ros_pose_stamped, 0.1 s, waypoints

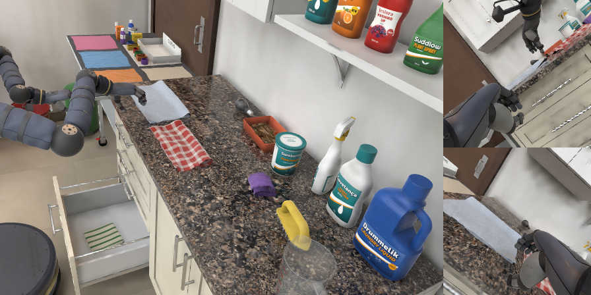R 636 -41 802, 37 4 -93, 92 10 38, 57, tips 15 11 124, 21 83 125, 4 83 125, -13 84 121, -28 85 109. L 456 135 707, 62 -5 -78, -78 7 -62, 8, tips 16 -38 122, 21 -59 124, 4 -62 124, -12 -62 122, -28 -64 109. Base. Camera 269 -1289 1509, 45 69 -56, 87 -47 12
right_pose: {position: {x: 0.6363, y: -0.0412, z: 0.8020}, orientation: {x: 0.656, y: 0.730, z: 0.143, w: 0.128}}
right_gripper: {position: 0.0567}
right_thumb: {thumb_x: 0.0150, thumb_y: 0.0113, thumb_z: 0.1240}
right_index: {index_x: 0.0212, index_y: 0.0829, index_z: 0.1252}
right_middle: {middle_x: 0.0038, middle_y: 0.0832, middle_z: 0.1250}
right_ring: {ring_x: -0.0125, ring_y: 0.0835, ring_z: 0.1213}
right_little: {little_x: -0.0278, little_y: 0.0854, little_z: 0.1091}
left_pose: {position: {x: 0.4559, y: 0.1351, z: 0.7074}, orientation: {x: -0.637, y: 0.696, z: -0.243, w: 0.224}}
left_gripper: {position: 0.0076}
left_thumb: {thumb_x: 0.0155, thumb_y: -0.0379, thumb_z: 0.1222}
left_index: {index_x: 0.0208, index_y: -0.0594, index_z: 0.1242}
left_middle: {middle_x: 0.0041, middle_y: -0.0616, middle_z: 0.1242}
left_ring: {ring_x: -0.0123, ring_y: -0.0624, ring_z: 0.1220}
left_little: {little_x: -0.0277, little_y: -0.0643, little_z: 0.1092}
base: {forward: 0.0000, left: 0.0000, turn_left: 0.000}

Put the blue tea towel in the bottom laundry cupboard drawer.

right_pose: {position: {x: 0.6368, y: -0.0406, z: 0.8017}, orientation: {x: 0.656, y: 0.730, z: 0.143, w: 0.128}}
right_thumb: {thumb_x: 0.0151, thumb_y: 0.0110, thumb_z: 0.1240}
right_index: {index_x: 0.0213, index_y: 0.0828, index_z: 0.1252}
right_middle: {middle_x: 0.0038, middle_y: 0.0839, middle_z: 0.1254}
right_ring: {ring_x: -0.0125, ring_y: 0.0829, ring_z: 0.1214}
right_little: {little_x: -0.0277, little_y: 0.0857, little_z: 0.1089}
left_pose: {position: {x: 0.4665, y: 0.1461, z: 0.7265}, orientation: {x: -0.638, y: 0.693, z: -0.247, w: 0.227}}
left_gripper: {position: 0.0000}
left_thumb: {thumb_x: 0.0184, thumb_y: -0.0618, thumb_z: 0.1103}
left_index: {index_x: 0.0198, index_y: -0.0463, index_z: 0.1188}
left_middle: {middle_x: 0.0041, middle_y: -0.0547, middle_z: 0.1217}
left_ring: {ring_x: -0.0123, ring_y: -0.0626, ring_z: 0.1220}
left_little: {little_x: -0.0275, little_y: -0.0640, little_z: 0.1091}
base: {forward: 0.0001, left: 0.0000, turn_left: -0.001}
